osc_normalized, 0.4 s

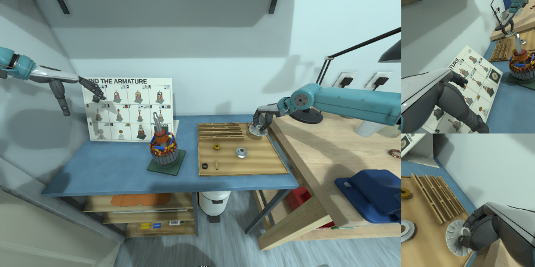R 592 -384 912, -1 7 -100, 98 17 0, 19, tips 15 30 124, 21 64 125, 4 64 125. L 667 290 1067, -5 -14 -99, -68 73 -7, 96, tips 15 12 123, 21 -106 124, 4 -106 125. Base. Head -12 42. Camera 177 -17 1303, 73 -15 -67, -21 -98 0

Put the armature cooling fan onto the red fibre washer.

[-0.008, 0.098, 0.107, 0.000, 0.000, 0.000, 0.90, 0.000, 0.000, 0.000, 0.000, 0.000, 0.000, 0.000, 0.000, 0.000, 0.000, 0.000, 0.000, 0.000, 0.000, 0.000, -1.00, 0.000, 0.000, 0.000, 0.000, 0.000, 0.000, 0.000, 0.000, 0.000, 0.000, 0.000, 0.000, 0.000, 0.000]
